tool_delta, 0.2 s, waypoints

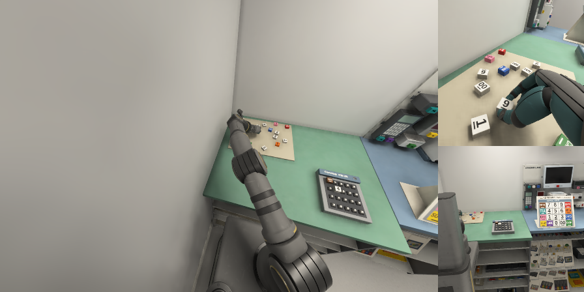R 206 607 622, 13 82 56, 97 0 -23, 7, tips 13 25 104, 13 54 104, 6 37 60. Base. Camera 638, 0 77 64, 100 0 0

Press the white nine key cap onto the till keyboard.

R511504480501500499493t503529486i505473486m500500498 B500500500
